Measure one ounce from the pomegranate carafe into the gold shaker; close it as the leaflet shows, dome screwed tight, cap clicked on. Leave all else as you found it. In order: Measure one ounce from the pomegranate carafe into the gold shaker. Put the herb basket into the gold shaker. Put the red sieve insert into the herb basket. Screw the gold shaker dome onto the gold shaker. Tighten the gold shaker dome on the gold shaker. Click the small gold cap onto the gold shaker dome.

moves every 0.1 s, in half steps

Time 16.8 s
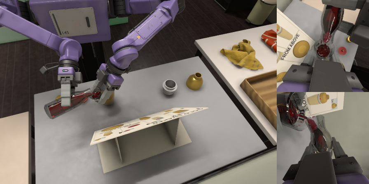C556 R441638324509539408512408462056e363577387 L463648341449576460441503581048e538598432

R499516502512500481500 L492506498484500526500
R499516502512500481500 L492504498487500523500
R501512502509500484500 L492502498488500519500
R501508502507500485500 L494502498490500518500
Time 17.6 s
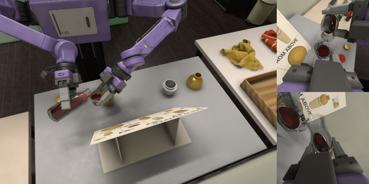C556 R442642325516546412497412453056e358580385 L461649340434558452441500580048e544608436

hold
hold
hold
hold
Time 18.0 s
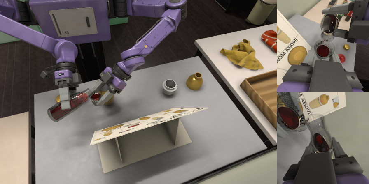C556 R442642325516546412497412453056e358580385 L461649340434558452441500580048e544608436

hold
hold
hold
hold
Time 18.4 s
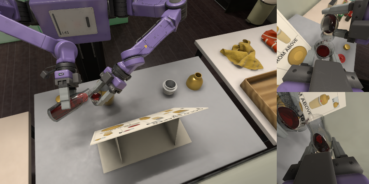C556 R442642325516546412497412453056e358580385 L461649340434558452441500580048e544608436

hold
hold
hold
hold
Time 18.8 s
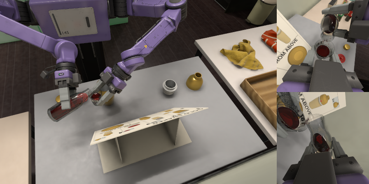C556 R442642325516546412497412453056e358580385 L461649340434558452441500581048e544608436

hold
hold
hold
hold
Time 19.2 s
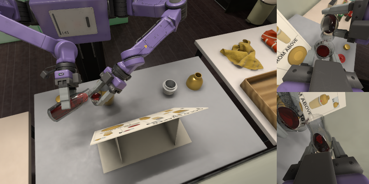C556 R442642325516546412497412453056e358580385 L461649340434558452441500581048e544608436

hold
hold
hold
hold
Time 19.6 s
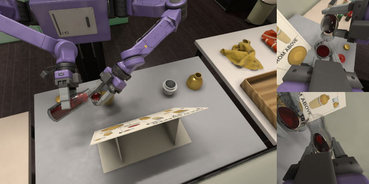C556 R442642325516546412497412453056e358580385 L461649340434558452441500581048e544608436

hold
hold
hold
hold
